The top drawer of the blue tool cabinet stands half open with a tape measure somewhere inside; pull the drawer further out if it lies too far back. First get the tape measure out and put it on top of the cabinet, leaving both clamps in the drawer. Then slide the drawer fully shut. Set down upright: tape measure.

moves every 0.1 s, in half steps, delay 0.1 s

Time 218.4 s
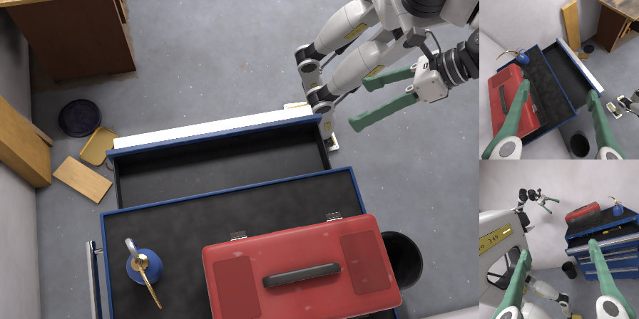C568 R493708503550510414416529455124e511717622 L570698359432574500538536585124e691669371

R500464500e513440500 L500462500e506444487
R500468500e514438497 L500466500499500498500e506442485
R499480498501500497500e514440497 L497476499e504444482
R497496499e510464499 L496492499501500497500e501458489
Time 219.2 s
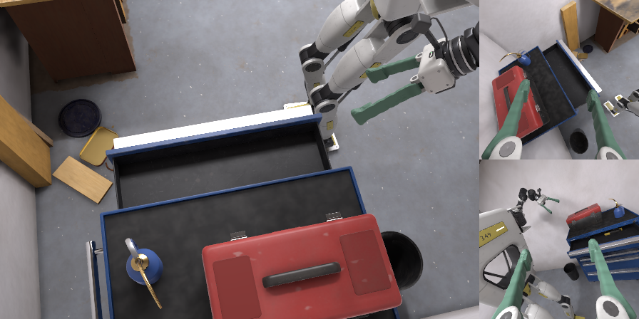C568 R492702503550510414416531455124e514702621 L569691359434575500539535585124e692655367

hold
L491506499502498499500
L473518496504498499497
L451536493508496499500
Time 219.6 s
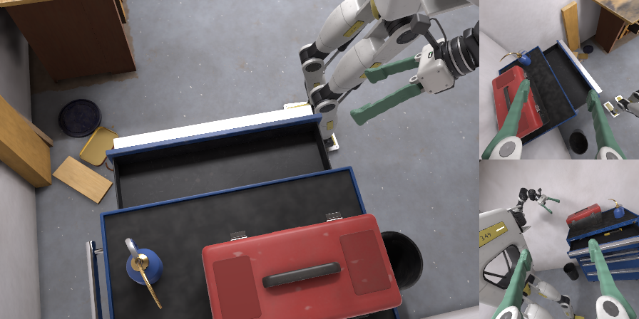C568 R493702503550510414416531455124e514702621 L567693358434575500538533586122e690655364

L431548489513494500496
L420558489515494499500
L414564489516494499497
L413566491517490501500
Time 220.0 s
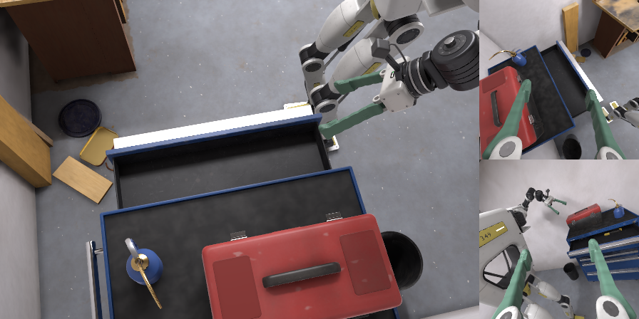C568 R493702503550510414416531455124e514702621 L551705356434575506535523591115e676656351

L414566495517488501497
L416568501517486501500
L417570504515486501497
L419572510513486502500
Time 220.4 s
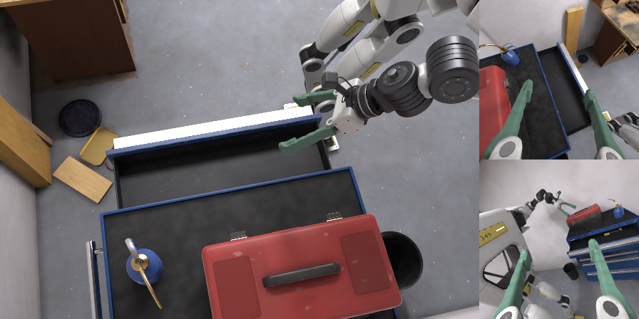C568 R493702503550510414416531455124e514702621 L533720355434574510527511596109e659661340

L422574513511486503497
L424576519509484503500
L425576523508484506497
L429576528506482506500
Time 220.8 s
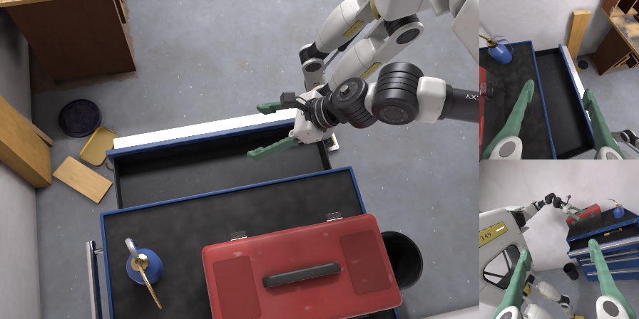C568 R493702503550510414416531455124e514702621 L519734358432573509518504598104e646667335

L432578531506482506497
L434578537504482507500
L435578540503482508497
L439578545503482509500
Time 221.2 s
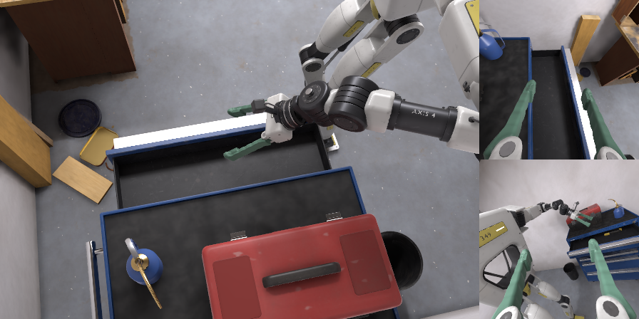C568 R493702503550510414416531455124e514702621 L502753366428569502504501600098e624681331

L445578550501482510500e423564509
L447578551499480511500
L449574555497480511495
L452580554497482511500
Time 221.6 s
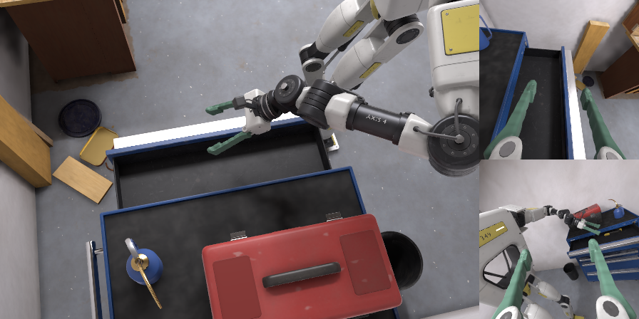C568 R493702503550510414416531455124e514701621 L492768375424565494492500600095e612691332

L453578549498482513500
L461574536499484511500
L468564523
L470558510499496503500
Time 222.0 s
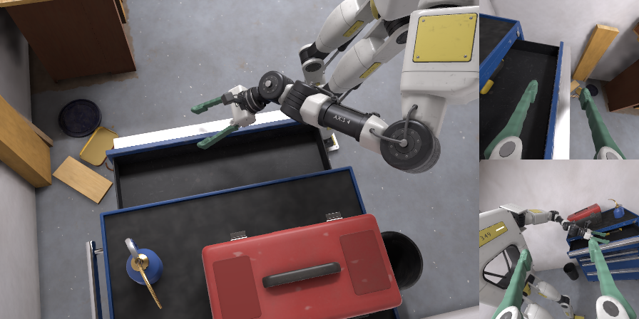C568 R493702503550510414416531455124e514702621 L482786385421560484480500598093e597713342

L469558502e468534525
L474552498e473526521
L478540497e482520516
L487524498e491512511
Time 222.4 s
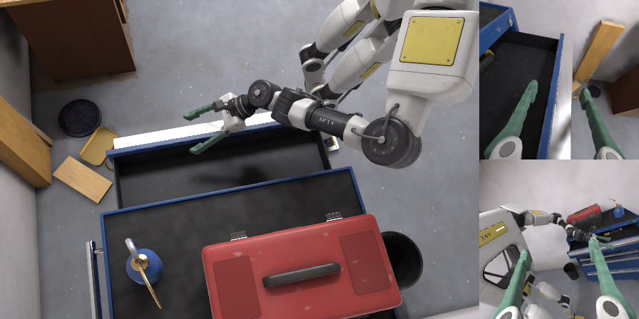C568 R493702503550510414416531455124e514702621 L476796385421559483479500598093e591719346

Le496506506
hold
L502500499500500500460
L500500500500500500460
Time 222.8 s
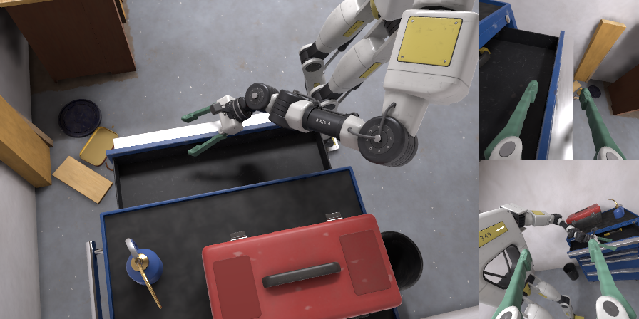C568 R493702503550510414416531455124e514702621 L476798385421559483479500598093e591720347

L500500500500500500460
hold
L500498500500500500460
L500500500500500500460
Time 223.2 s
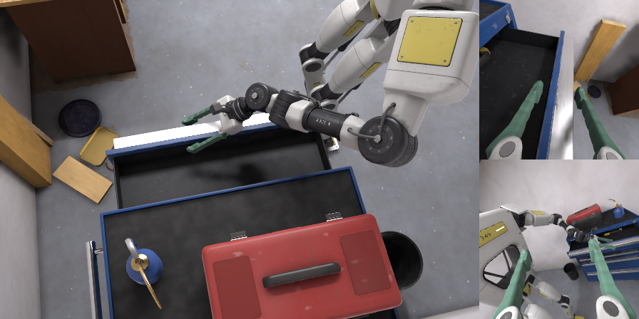C568 R493702503550510414416531455124e514702621 L476798385421559483479500598064e591720347

L500500500500500500460
L501500497500500500490
R500500500 L501500497500500500490
L501500497500500500490
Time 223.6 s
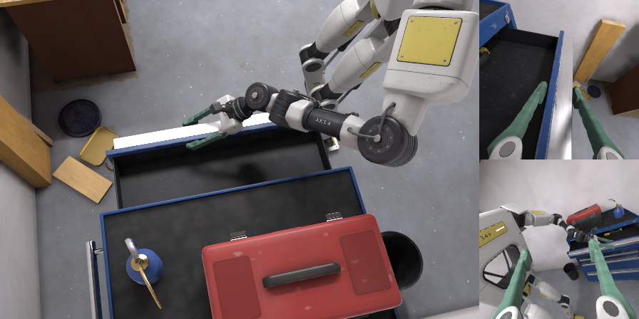C568 R493702503550510414416531455124e514702621 L476798385421559484480500598053e591720347

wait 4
L497500511
L494500525
L489500550
L487500570
L482500586
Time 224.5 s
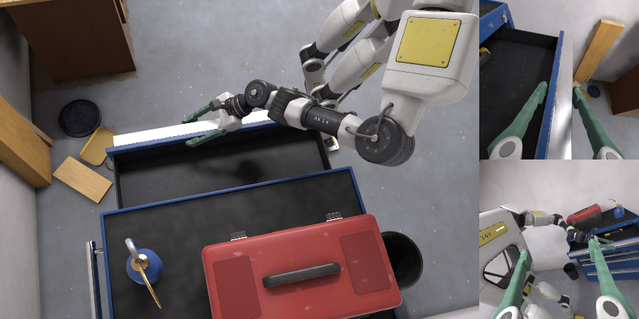C568 R493702502550510414416531455124e514702621 L475798390421559483479500598053e587723350

L482500592
L481500595
L482500592
L482500592
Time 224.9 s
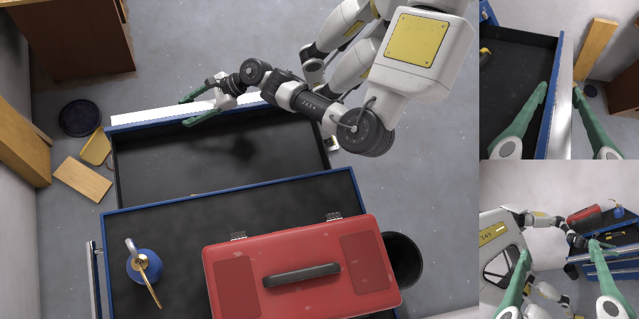C568 R493702503550510414416531455124e514702621 L471798407421559482479501598053e578730360

L482498590
L483498583
L485498570
L488498552
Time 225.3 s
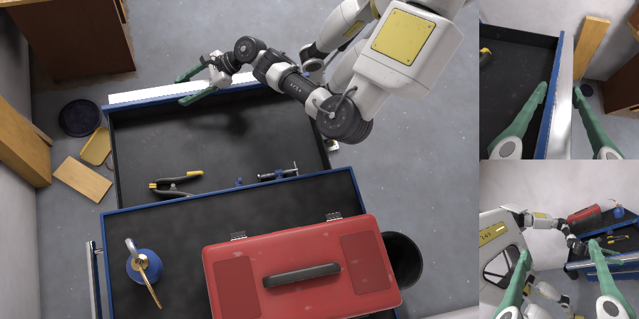C568 R493702503550510414416531455124e514702621 L468798424421559482479501598053e569734370

L492498534503502501535
L495498516
hold
hold
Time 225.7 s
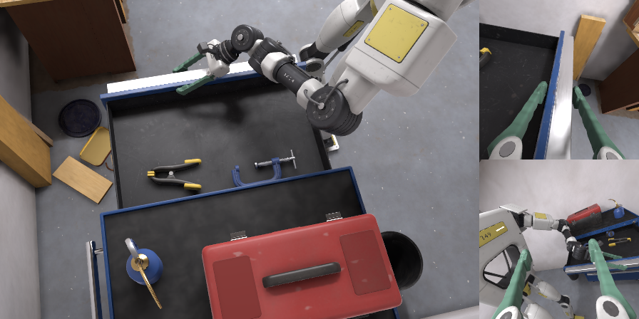C568 R493702503550510414416531455124e514702621 L467798430421559482479501598055e567734373

hold
hold
hold
hold
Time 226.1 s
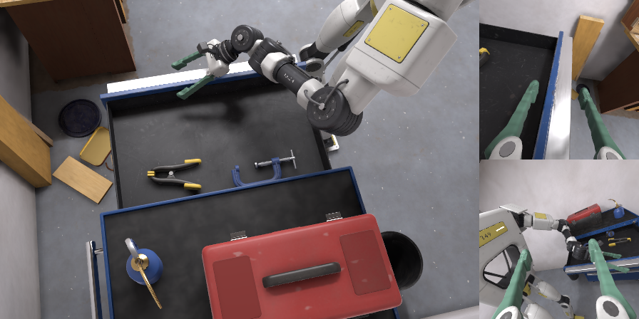C568 R493702503550510414416531455124e514702621 L466798430421559483479500598088e567734373

L500482500
L500460500500500500497
L499440492
L500436481500496500500
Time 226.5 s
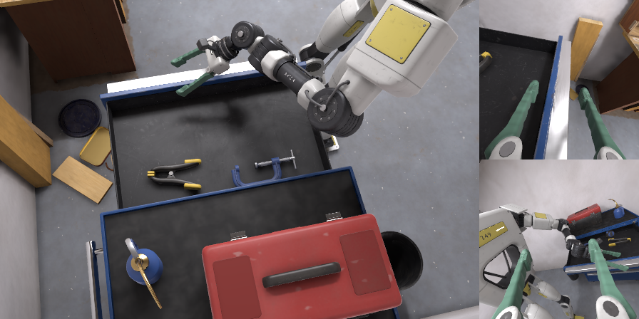C568 R493702503550510414416531455124e514702621 L466790430421559483479500598086e568733370

L501450466500484500500
L504474454502470499500
L505492444502462499500
L505502437500460500504
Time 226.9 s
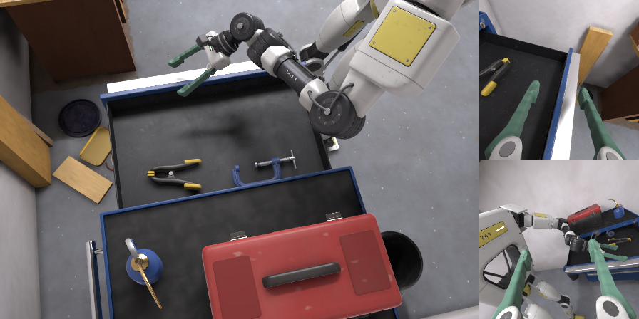C568 R493702503550510414416531455124e514702621 L467783421425559470462499592085e567732370

L505506433500462500500
L505506433500462500505
L507508432499462498500
L506508435500462500500
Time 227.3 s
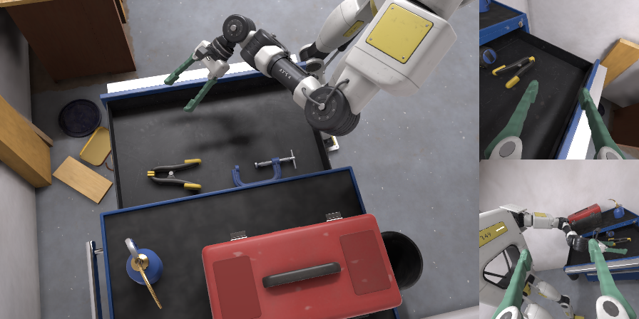C568 R493702503550510414416531455124e514702621 L469785406437560450438499578090e564731371

L507508432500462500500
L507506432500462500503
L508508434499462498500
L508508434499462498500
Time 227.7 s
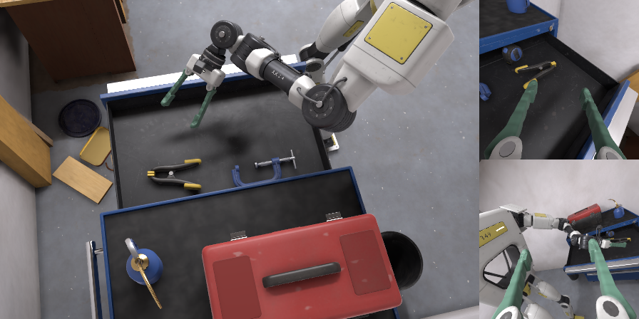C568 R493702503550510414416531455124e514702621 L470787392453560435419499558093e563732374

L506506435500462500500
L506506437502462499503
L508506436502462499500
L508506434500462500500
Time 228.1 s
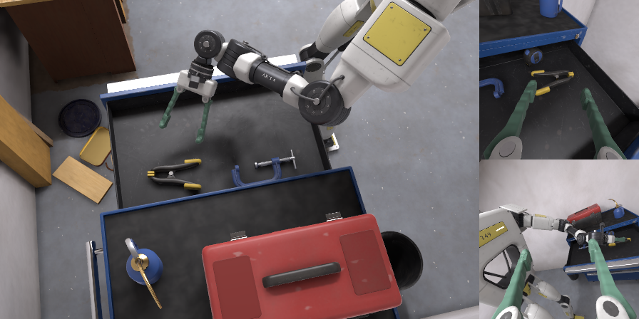C568 R493702503550510414416531455124e514702621 L472788378474561425406499533096e561734378

L508506436500462500500
L508506436500462500503
L506506437500462500500
L506506437500462500500
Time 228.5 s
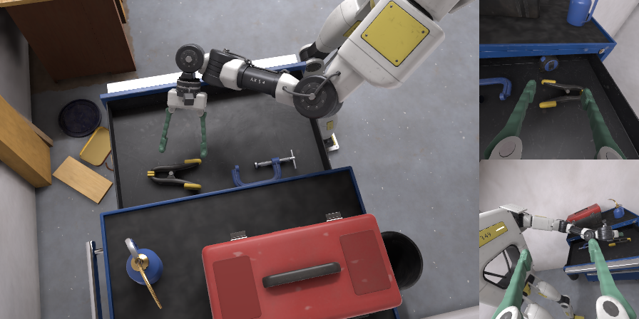C568 R493702503550510414416531455124e514702621 L474789364496561421400499505099e557734384

L506506437500462500500
L507506439500464500503e463486546
L508506447500470500500
L506504460500478500500
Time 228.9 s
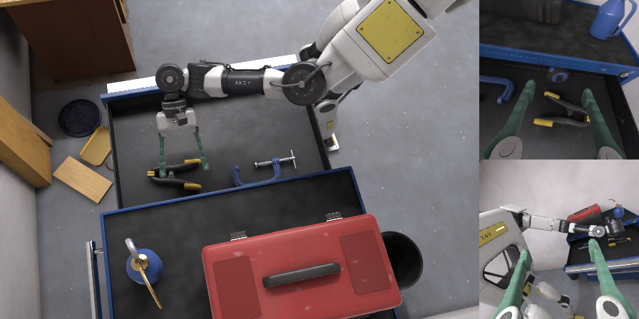C568 R493702503550510414416531455124e514702621 L476791351517562423402500478102e549731393

L501502478500488500500
L500500494
hold
hold
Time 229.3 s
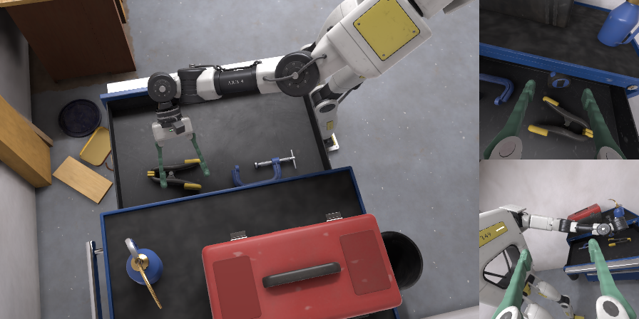C568 R493702503550510414416531455124e514702621 L476791349521562424404500473102e547730396

L501512491
L502526480
L505542471
L506546462
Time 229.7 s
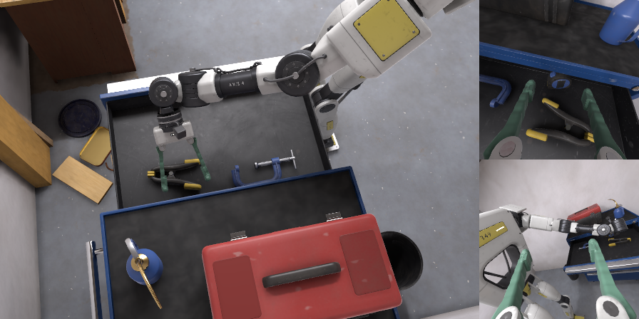C568 R493702503550510414416531455124e514702621 L477796345522562424404500473102e547730398

L508542461
L508532461
L508524461
L510520461
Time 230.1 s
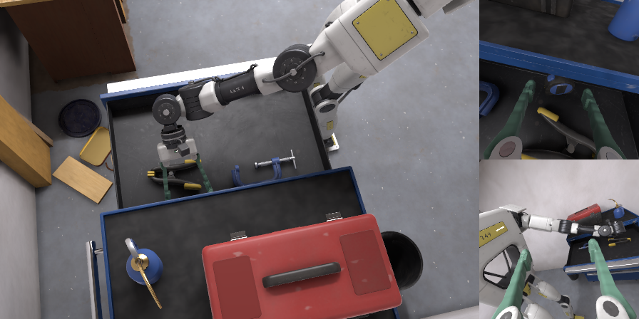C568 R493702503550510414416531455124e514702621 L479804336522561424404500473102e545730400

L510516465
L506512473
L501508485
hold
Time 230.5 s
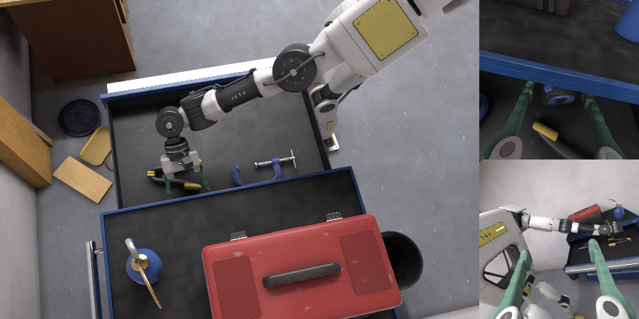C568 R493702503550510414416531455124e514702621 L481806331521562424404500473102e544728400

L500500500
L500498500500500500460
L502500499500500500460
L500500500500500500460
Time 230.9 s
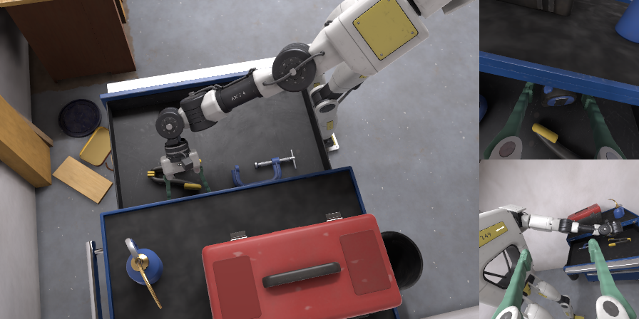C568 R493702503550510414416531455124e514702621 L481806331521562424404500473102e545729399

hold
hold
hold
L500500500500500500460
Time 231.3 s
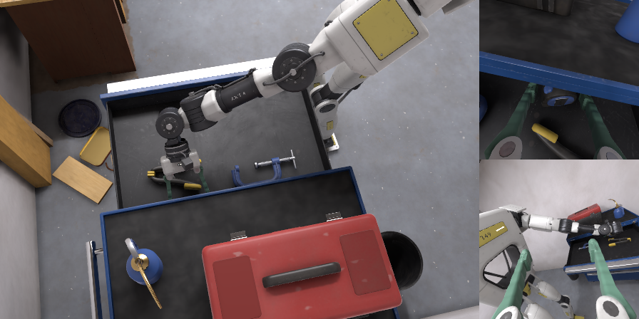C568 R493702503550510414416531455124e514702621 L481806331521562424404500473078e545728399

L500500500500500500460
L500500500500500500490
L500500500500500500490
L500500500500500500490
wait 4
L485498507500508500500
L471494514500516500500
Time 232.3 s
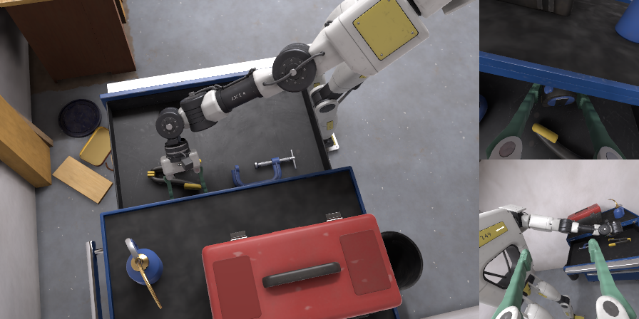C568 R493702503550510414416531455124e514702621 L481806331521562424404500473075e545729399

L462492519500520500500
L460494520500520500500
L459496522500522500500
L459494522500522500500
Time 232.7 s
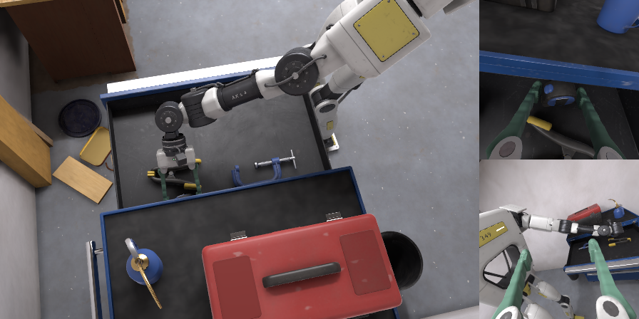C568 R493702503550510414416531455124e514702621 L474806334511562422401500486075e546730398

L463488521500520500500
L465478522500518500500
L471460520501512502500
L478444516501506502500
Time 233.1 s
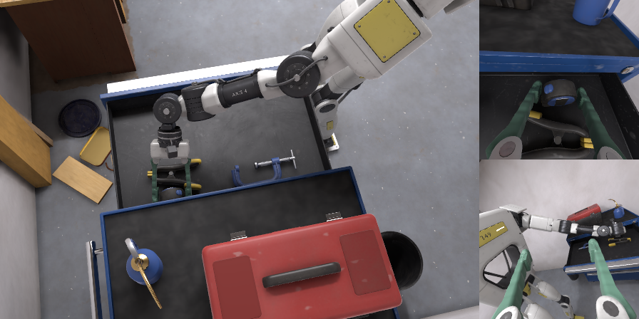C568 R493702503550510414416531455124e514702621 L465802339499562421400500502075e549731394

L485428511500506500500
L492420507499510498500
L498410501500514500500
L504404494500516500500
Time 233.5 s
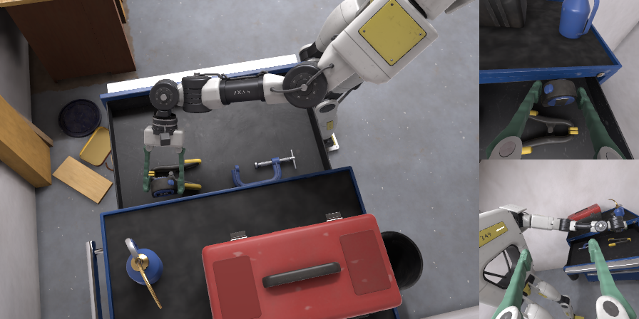C568 R492702503550510414416531455124e514702621 L461786341493562422400500509075e554730383

L515414480500516500500
L527430466500516500500
L545458445497518499500
L559478430498518501500
